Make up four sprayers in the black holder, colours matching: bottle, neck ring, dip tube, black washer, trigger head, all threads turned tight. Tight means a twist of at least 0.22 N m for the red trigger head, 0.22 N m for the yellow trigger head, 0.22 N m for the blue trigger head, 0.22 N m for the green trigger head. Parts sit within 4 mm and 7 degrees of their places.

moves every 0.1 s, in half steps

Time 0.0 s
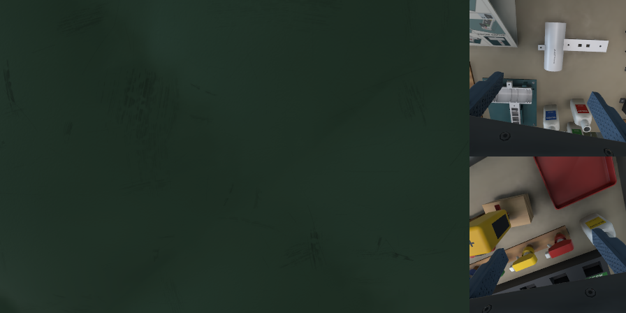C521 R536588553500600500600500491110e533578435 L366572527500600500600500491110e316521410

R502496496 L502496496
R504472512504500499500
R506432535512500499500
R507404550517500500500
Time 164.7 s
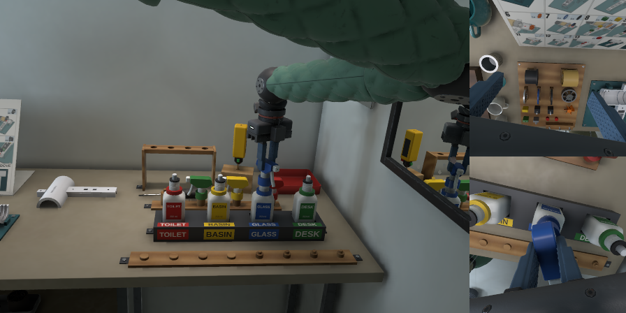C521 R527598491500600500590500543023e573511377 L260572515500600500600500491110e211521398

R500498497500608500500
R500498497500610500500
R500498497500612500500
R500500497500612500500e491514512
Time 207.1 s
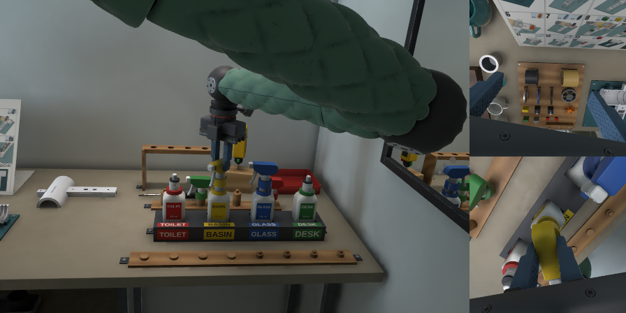C521 R497599488500600500577500436023e565530381 L260572515500600500600500491110e210521398

R502498496498608501500
R502498496498602501517
R500498497500562500500
R500498497500522500500
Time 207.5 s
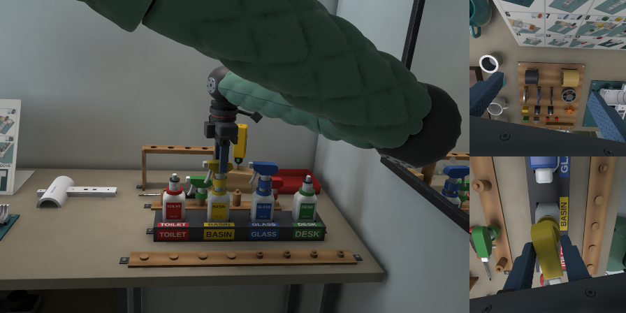C521 R497599488500600500528500404040e563534380 L260572515500600500600500491110e210521398

hold
R500494497498496501500
R500470497500482500500e500486517
R502448499500464500500
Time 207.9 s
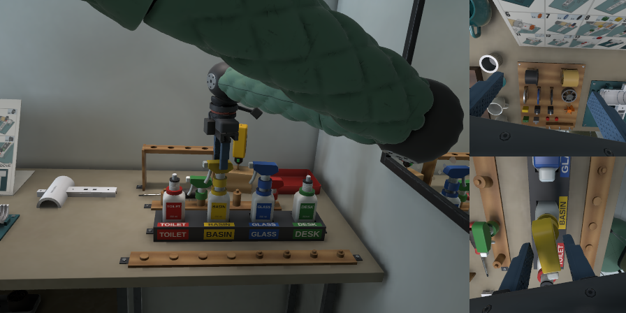C521 R497595488500600500536500407040e564533380 L260572515500600500600500491110e211521398

R504456499500434500500
R502482496500408500500
R500494497500396500500
R502498499500394500500
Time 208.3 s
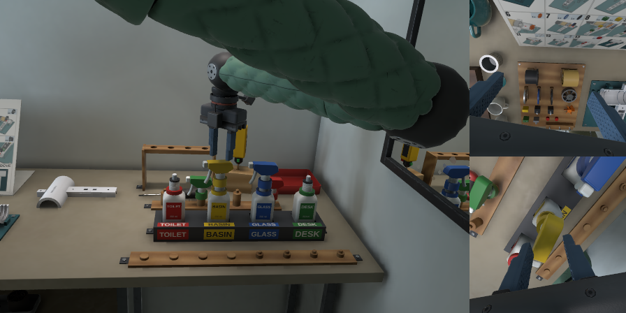C521 R497591488500600500582500442040e566527381 L260572515500600500600500491110e211521398

R502498499500392500500
R502498496500392500500e500484517
R502498496500394500500
R502498499500394500500
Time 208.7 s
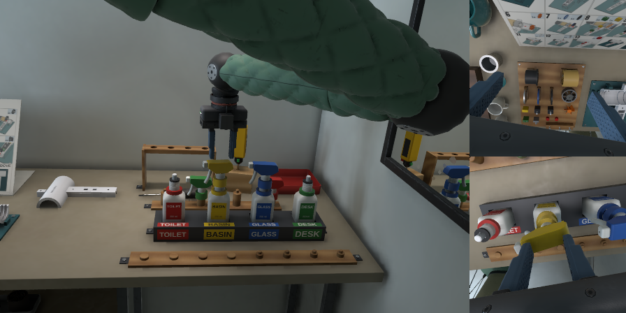C521 R497591488501600500595499530040e567523383 L260572515500600500600500491110e211521398

R502498499500392500500
R500498497500394500500
R500496497500394500500e499486516
R500498497500394500500
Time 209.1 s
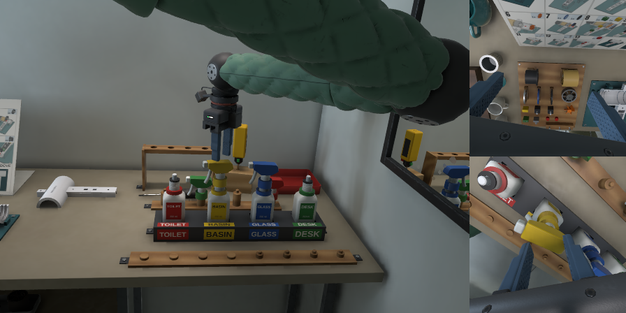C521 R497591488501600500543499590040e568520384 L260572515500600500600500491110e211521398

R502500499500394500500
R503506498500398500500
R502526496500422500500
R500544497500452500500
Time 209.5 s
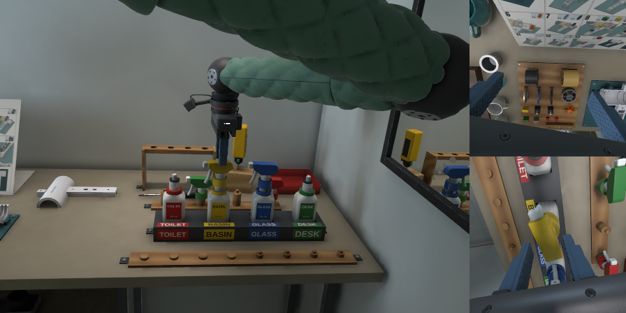C521 R497595488500600500479500598040e568518384 L260572515500600500600500491110e211521398

R500536497500476500500
R502514499
R502500499500498500500
hold
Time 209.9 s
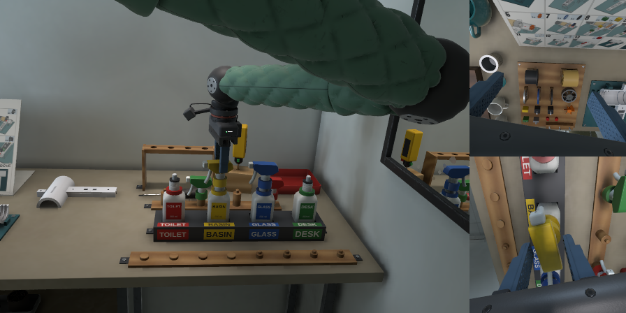C521 R497599488500600500472500596040e567520385 L260572515500600500600500491110e211521398

hold
hold
R500498497501526502460
R500498497501554502500e493508510
R502498496500580500500
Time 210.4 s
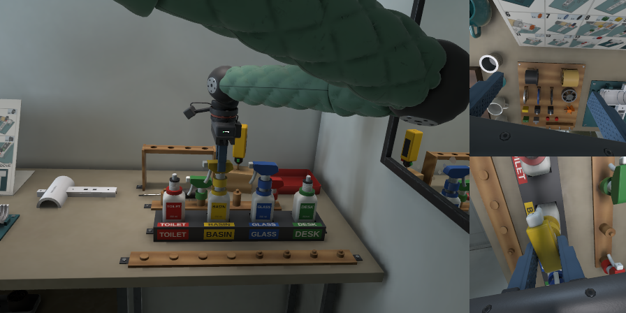C521 R497599488500600500491500600024e567520385 L260572515500600500600500491110e211521398

R503498498500600500500
R500498497500606500500
R500498497500610500500
R502498496500610500500
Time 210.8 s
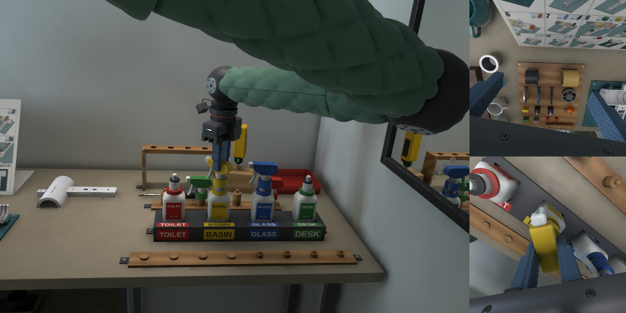C521 R497599488500600501556499583023e567524383 L260572515500600500600500491110e210521398

R502498496498610501500e489520508
R502498496498610501500
R503498498497612500500
R502498496497610500500
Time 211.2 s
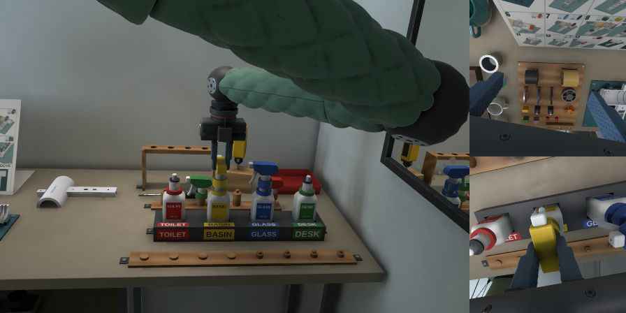C521 R497599488500600500599500515023e566527382 L260572515500600500600500491110e210521398

R500498497500610500500
R500500497500610500500e485526506
R500498497498612501500
R502498496498610501500
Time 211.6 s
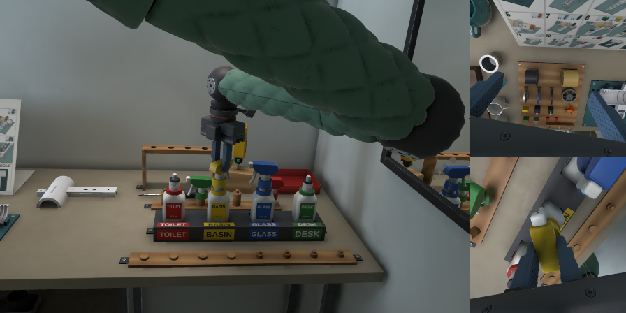C521 R497599488501600500577500436023e564532381 L260572515500600500600500491110e210521398

R500500497498604501517
R500498497500564500500
R499498496500522500500
hold
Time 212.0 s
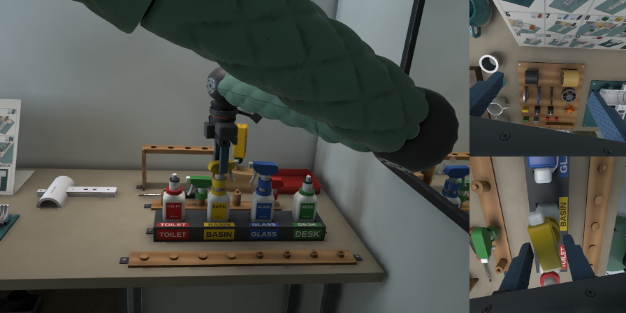C521 R497599488500600500528500404040e562536379 L260572515500600500600500491110e211521398

R502492499500498500500
R502470499500484500500
R502448499501464502500e506476515
R503458498500432500500e507472517
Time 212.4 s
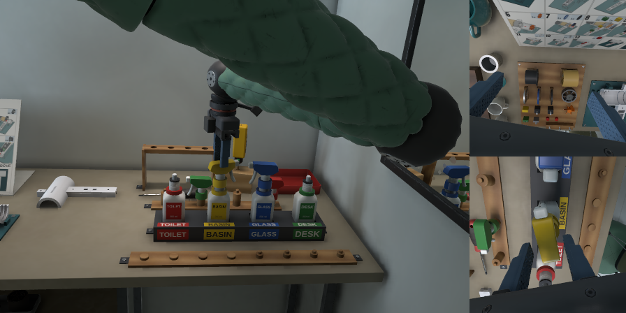C521 R497593488500600500540500408040e564532380 L260572515500600500600500491110e211521398

R503482498500406500500e503478518
R500496497498396501500e500486517
R500496497500394500500
R500498497500394500500
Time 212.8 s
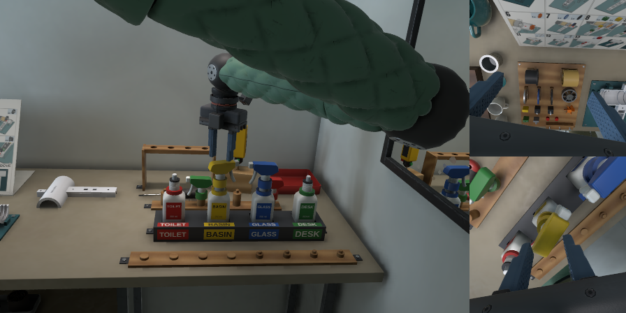C521 R497591488500600500592500461040e566527382 L260572515500600500600500491110e211521398

R503498498500394500500
R503498498500394500500
R502496499500394500500e500484517
R500498497500392500500
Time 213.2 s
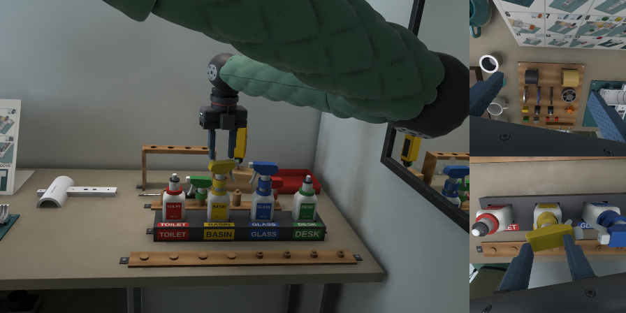C521 R497591488500600500595500530040e567523383 L260572515500600500600500491110e211521398

R500498497500394500500
R500498497500394500500
R502498499500392500500
R502498499500392500500
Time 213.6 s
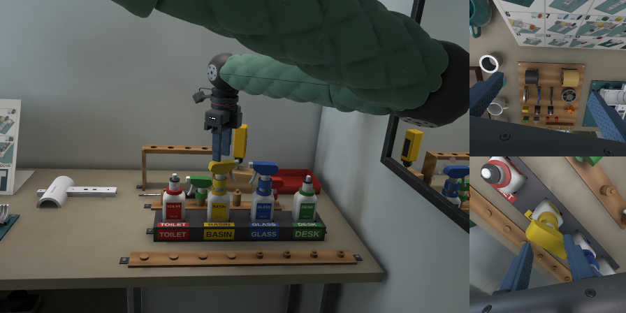C521 R497591488500600500543500590040e568520384 L260572515500600500600500491110e211521398

R502506496500398500500
R502526496500424500500e493502515
R500546497500450500500e490510517
R502534499500476500500
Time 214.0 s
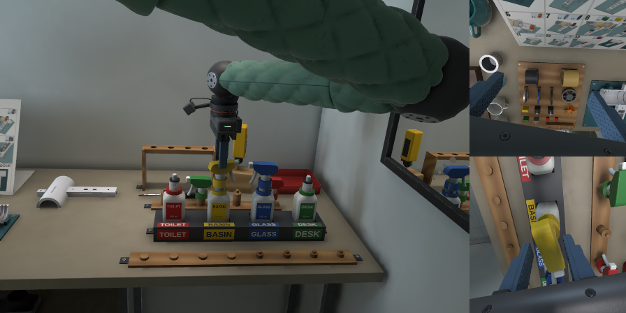C521 R497597488500600500476500597040e568519385 L260572515500600500600500491110e211521398

R502512499500496500460
R500500497501524502500
R500498497501550502500
R502498496500576500500
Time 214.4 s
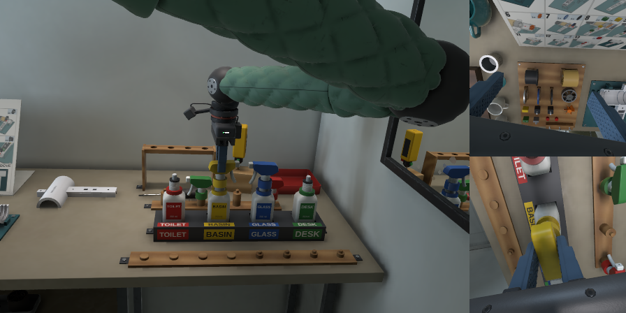C521 R497599488500600500485500599025e567521384 L260572515500600500600500491110e210521398

R500498497500598500500
R500498497500604500500
R502498499500604500500
R503498498500606500500e487520509
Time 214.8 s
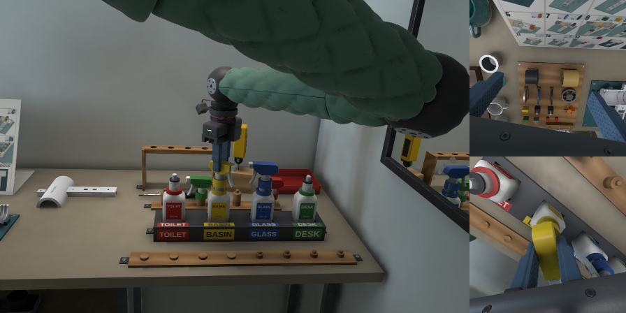C521 R497599488500600501555499584023e566525383 L260572515500600500600500491110e210521398

R502498496500604500500
R502498496500608500500
R502498496498604501500
R502498496498604501500
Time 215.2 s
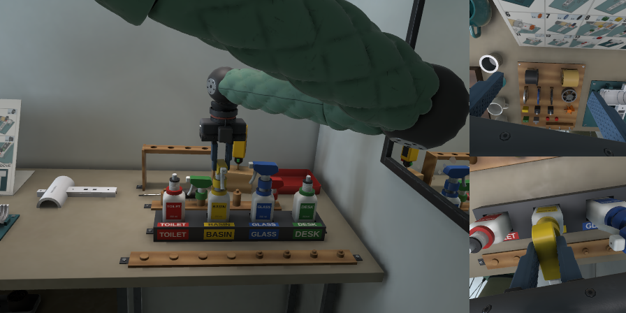C521 R497599488500600501600500509023e565528381 L260572515500600500600500491110e210521398

R500498497498606501500e486524508
R500498497498608501500
R500498497500606500500
R500498497500606500500
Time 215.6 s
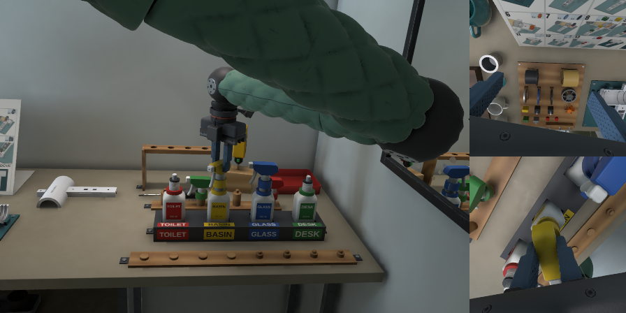C521 R497599488500600500582500442023e564533380 L260572515500600500600500491110e210521398

R500498497498598501500
R500498497498568501500e487518509
R500498497498534501500
R502496496498516501500
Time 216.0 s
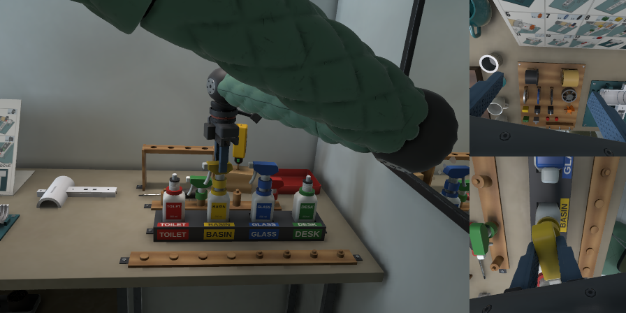C521 R497600488500600500533500406023e562536380 L260572515500600500600500491110e210521398

R500498497500514500500
R500498497500514500500
R500498497498514501500
R502498496500514503500
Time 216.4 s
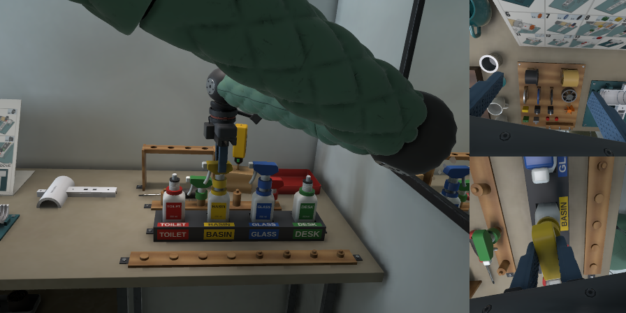C521 R497600488501600500523500403023e562537379 L260572515500600500600500491110e211521398

R502498496500514503500
R500498497498514501500
R500498497498514501500
R500498497498514501500
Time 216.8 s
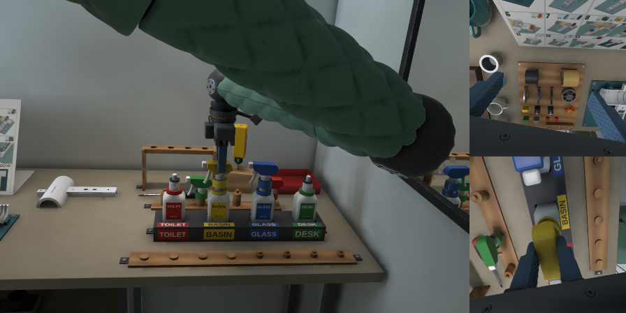C521 R497600488500600500514500401023e562538379 L260572515500600500600500491110e210521398

R500498497498514501500
R500498497500512500500
R500498497500498500500
hold
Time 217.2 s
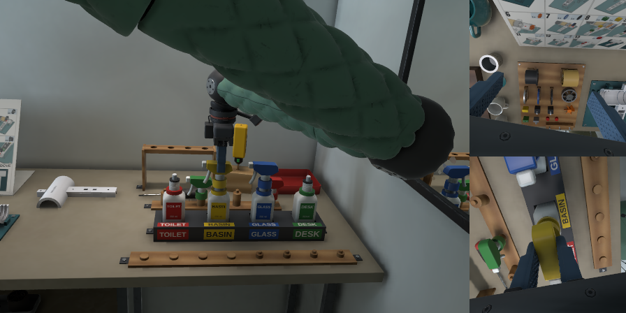C521 R497600488501600500510500400023e561538379 L260572515500600500600500491110e211521398

hold
hold
hold
R503498498500500500519
hold
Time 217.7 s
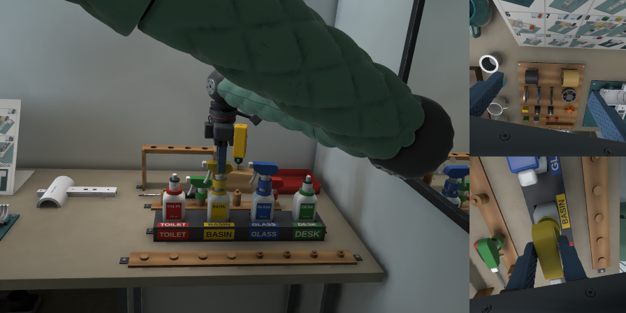C521 R497600488501600500510500401040e561538379 L260572515500600500600500491110e211521398

hold
hold
R500488497500494500500
R500462497500480500500
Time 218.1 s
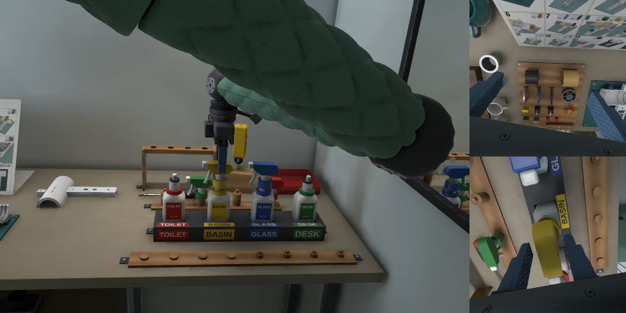C521 R497599488501600499512499401042e561538379 L260572515500600500600500491110e211521398

R502448499501460502500
R502462499501428502500
R500484497500402500500
R500494497500390500500
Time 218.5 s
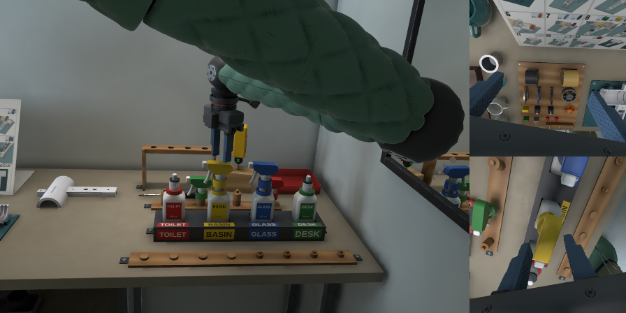C521 R497592488500600500567500426042e564532380 L260572515500600500600500491110e211521398

R503496498498392501500e503478520
R503496498497392500500
R502494499500390500500
R500494497500390500500
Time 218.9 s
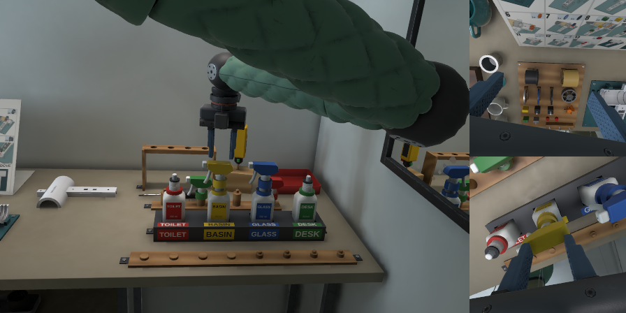C521 R497591488501600500599499489042e566527382 L260572515500600500600500491110e211521398

R502494496498390501500
R502496496498390501500
R500492500500398500504e499484518
R497482510500426500500
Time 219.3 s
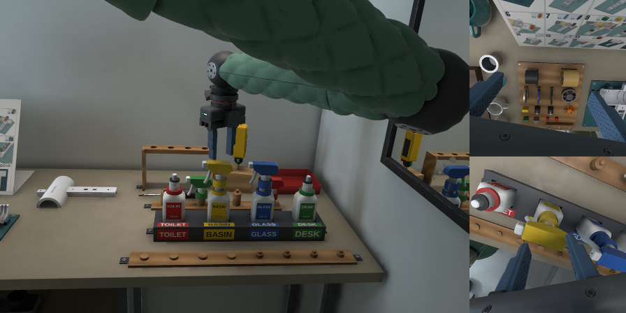C521 R497590489501600499572500570046e567523383 L260572515500600500600500491110e211521398

R490472527500450500500
R478478558500460500500
R468488585500462500500
R464510596501464502500
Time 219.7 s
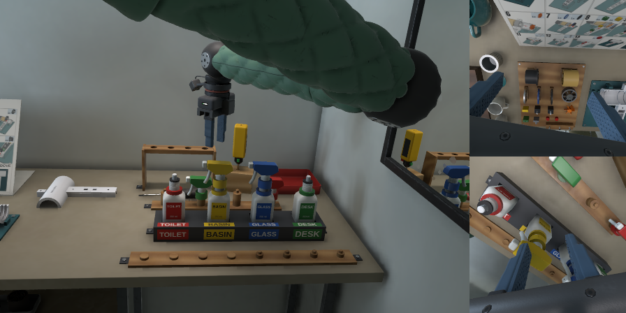C521 R491587503501600499547500588046e561524395 L260572515500600500600500491110e211521398

R465534595501462502500
R469558582500462500500
R476574565502462499500
R483588545503462500500e446532552
